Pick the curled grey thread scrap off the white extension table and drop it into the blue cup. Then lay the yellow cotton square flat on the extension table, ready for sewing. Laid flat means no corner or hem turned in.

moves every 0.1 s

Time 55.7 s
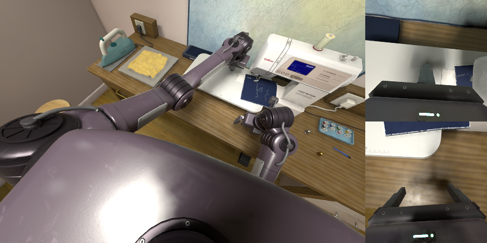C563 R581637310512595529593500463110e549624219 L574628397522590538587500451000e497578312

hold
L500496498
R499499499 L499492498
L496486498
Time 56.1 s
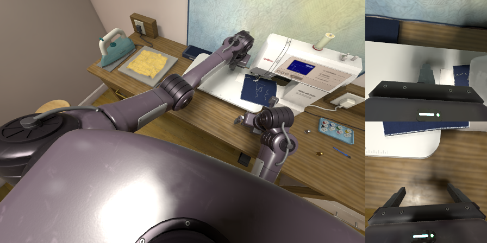C563 R581637310512595529593500463110e549624218 L574627397522590538587500451000e497578312

L493483497
L492485497
L493489498
L495495499
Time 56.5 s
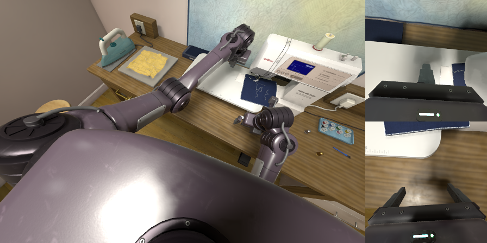C563 R581637310512595529593500463110e549624218 L571621396522590538587499451000e495581312

hold
L499499498
hold
hold
L499499499
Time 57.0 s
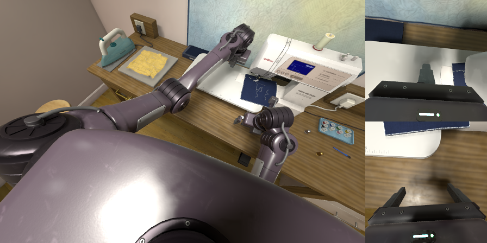C563 R581637310512595529593500463110e549624218 L571621396522590538587499451000e495582312

Le500493505
Le497490508
Le497489509
Le498488509
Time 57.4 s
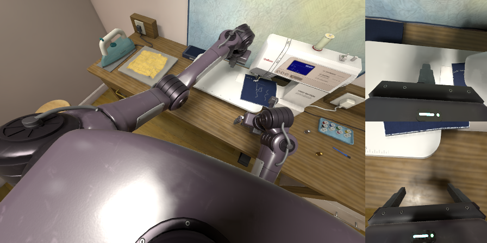C563 R581637310512595529593500463110e549624218 L571621396522590538587500451000e493580314

Le499486509
Le500485508
Le501482508
Le502480507
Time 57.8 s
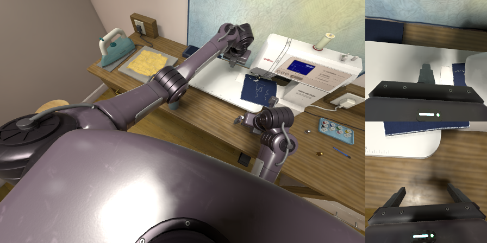C563 R581637310512595529593500463110e549624218 L571621396522590538587500451000e492574318

Le503479506
Le505479504
Le506477503
Le508476501
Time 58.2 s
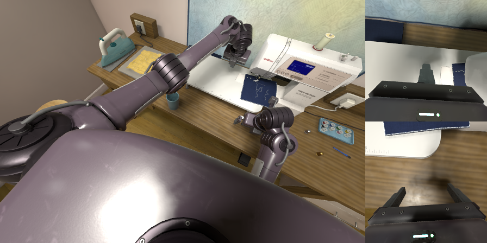C563 R581637310512595529593500463110e549624218 L571621396522590538587499451000e493566320

Le509479498
Le512478496
Le515477492
Le516479489
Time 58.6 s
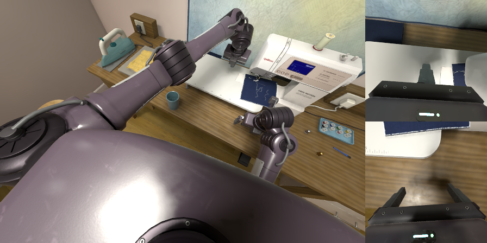C563 R581637310512595529593500463110e549624218 L571621396522590538587499451000e498556318

L497497498e512485491
L494495498e501496499
L489493497501500500500
R499499500 L481493495
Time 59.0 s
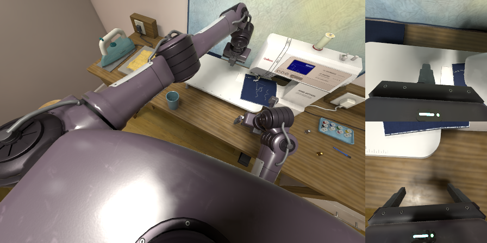C563 R581637310512595529593500463110e549624219 L570619397522590539587500451000e498553319

L473493492499500500500
L466491491
L463488489
L459488486500500501500e454509515
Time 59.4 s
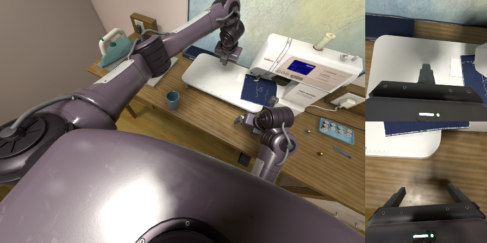C563 R581637310512595529593500463110e549624218 L559616393522590538587500451000e477560329

L457489483e455508511
L457491480e453502509
L458493477499499500500e453493507
L459495474e454488504
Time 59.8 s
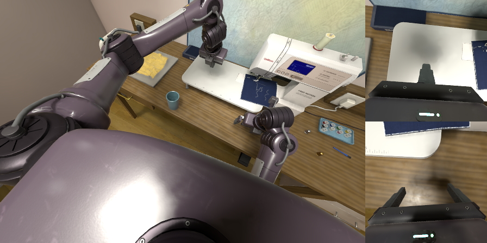C563 R581637310512595529593500463110e549624218 L538612384521590538588500452000e456561333

L459496472e453484501
L459498471499499500500e454480498
Re501499502 L460498471e458479495
L461498472499499500500e460478491
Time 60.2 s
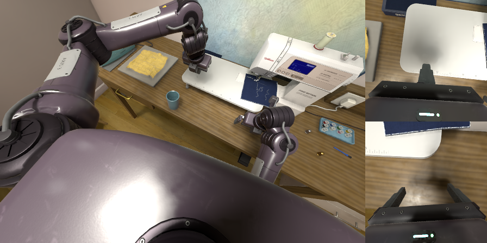C563 R581636310512595529593500463110e549624219 L520612371520591538588500453000e435552332

L461497472e461476489
L460498471499499501500e462477485
L463498472e465478483
L467499475e467488482
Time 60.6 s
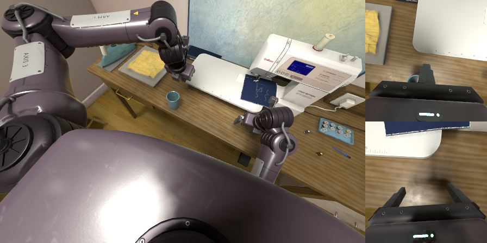C563 R581637310512595529593500463110e549624219 L503612359519591537589500454000e418543325

L472499479499499500500e473498484
L477499483
L483499487
L489499491
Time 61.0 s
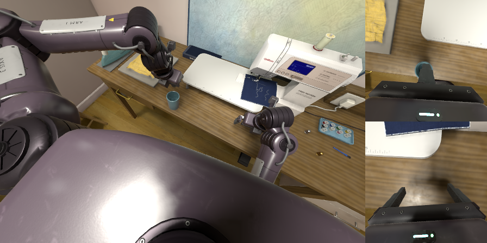C563 R581637311512595529593500463110e550624219 L492612351519591536589500455000e407543318

L494499495
hold
hold
hold
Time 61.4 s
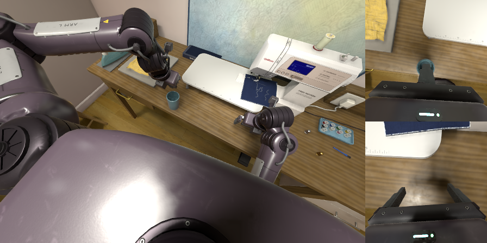C563 R581637311512595529593500463110e549624219 L490612350518591536589500455000e406543317

hold
hold
L502499499
hold
hold
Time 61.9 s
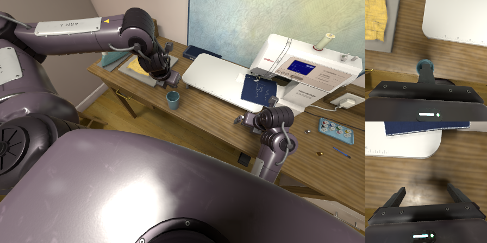C563 R581637311512595529593500463110e549624219 L491612350518591536589500455000e406543318

hold
hold
L501503498
L500509498
L500518498
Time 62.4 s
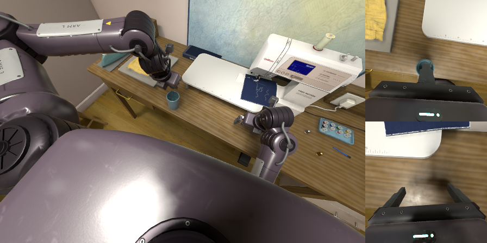C563 R581637311512595529593500463110e549624219 L491614350518591536589500455000e406544318

L499526498
L499529498
L499527498
L499520497
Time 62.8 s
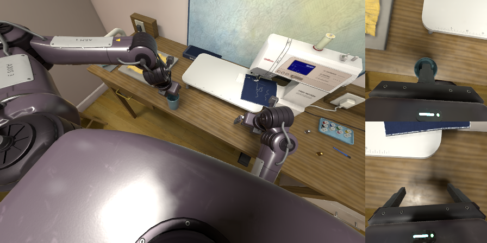C563 R581637311512595529593499463110e550624219 L490626350518591536589500455000e406548318

L500512497500500500522
L501505498
hold
L500499499
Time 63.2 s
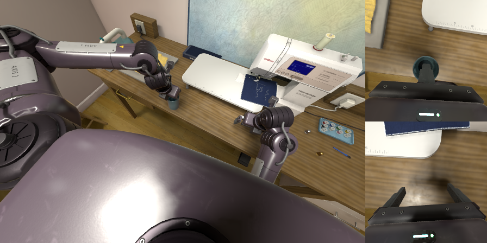C563 R581637311512595529593499463110e549624219 L490630349518591536589500455000e406550318

hold
hold
hold
hold
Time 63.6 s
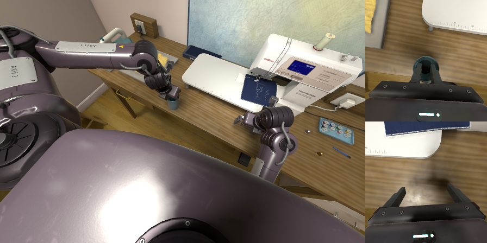C563 R581637311512595529593500463110e549624219 L490629349518591536589500455022e406550318

hold
L501496499
L500492500500501501500
L499488501499504502500
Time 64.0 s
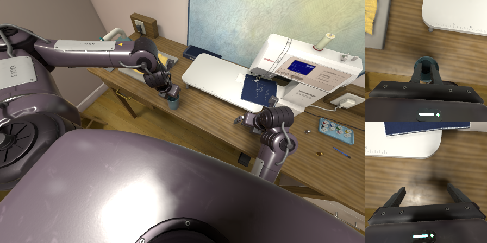C563 R581637311512595529593499463110e550624219 L490628350518592536589500455022e406549318

L497485504499506502505e498491499
L493487511498508503500
L489491518497511504500
L485498524497513505500
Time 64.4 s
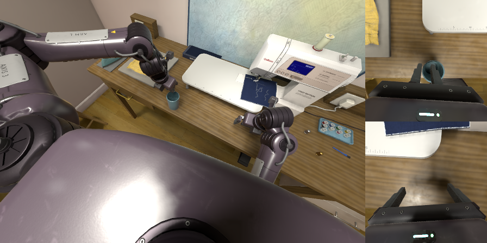C563 R581637311512595529593500463110e549624219 L486623356518594529581503441025e404547316

L482503529497515505500
L480507531496515506500
L479507532496515506500
L479507532496516506500
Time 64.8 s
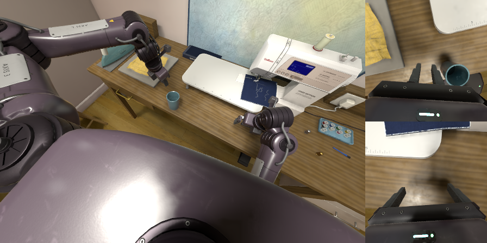C563 R581637310512595529593500463110e550624219 L478626368516597521567505426027e405547317

L479507532497516506500
L479507531497515506500e519496513
L479507531496515506500e523494515
L480507532497516506500
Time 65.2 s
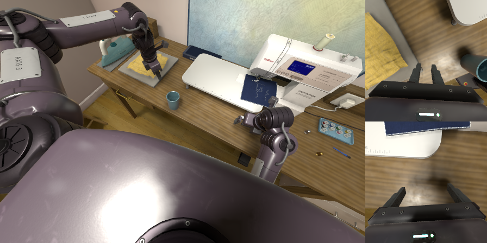C563 R581637310512595529593500463110e549623219 L467630385511599510544504411027e412545322

L480510531497516506500
L481514529497515506500
L482517527497514506500
L484518523497512505500
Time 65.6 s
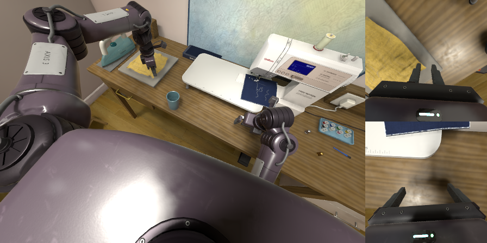C563 R581637310512595529593499463110e549624218 L459637398504600502523501403027e427546329

L487516519498509504500
L491511512499506503500
L495506507500504502500
L497502502
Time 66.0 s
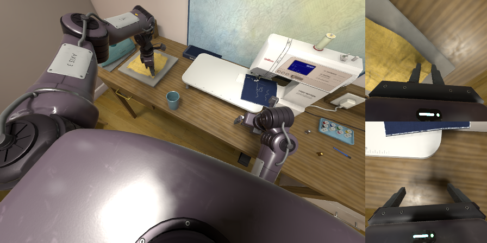C563 R581637310512595529593499463110e549624218 L455642403501600500514500401027e439550333

hold
L500499498
hold
hold
L501501497
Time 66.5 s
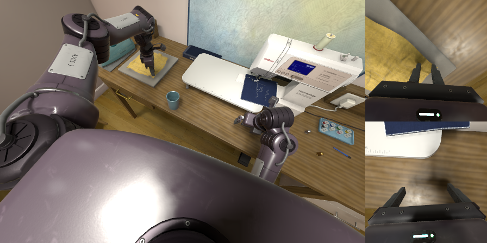C563 R581637310512595529593500463110e549624218 L455642403500600500514500401027e440551333

L501503495
L501503495
L500504497
L500504498
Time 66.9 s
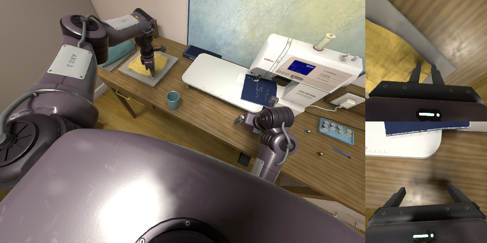C563 R581637310512595529593499463110e549624219 L455644402500600500514500401027e439551333

L501504498
L501504498
L500504498
L500499498
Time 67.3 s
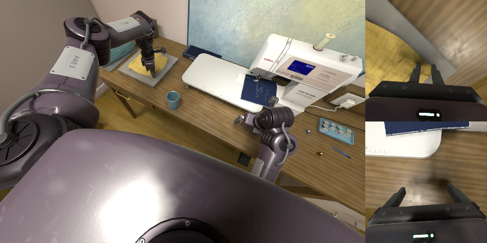C563 R581637310512595529593500463110e549624219 L456645403500600500514500401027e440553333

hold
hold
hold
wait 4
L500500498500500500490
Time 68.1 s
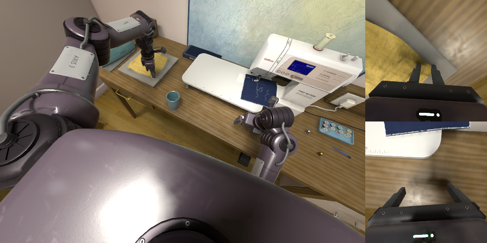C563 R581637310512595529593500463110e549624218 L456645402500600500514500401027e439552333

L500500498500500500490
L500500498500500500490
hold
L500500498500501500491
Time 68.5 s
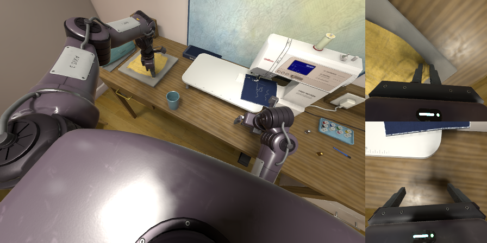C563 R581637310512595529593500463110e549624219 L455645402501600500514500401017e440552333

L500500498500501500491
L501500497500500500495
hold
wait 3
L501498498
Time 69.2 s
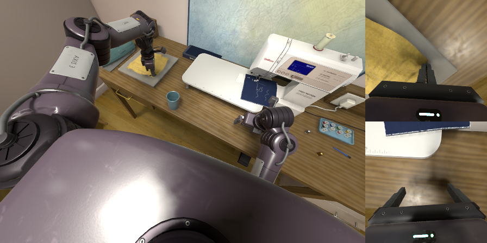C563 R581637310512595529593499463110e549624219 L455645402500600500514500401002e439552333

L501496497
L502492497
L503490496
L504491496
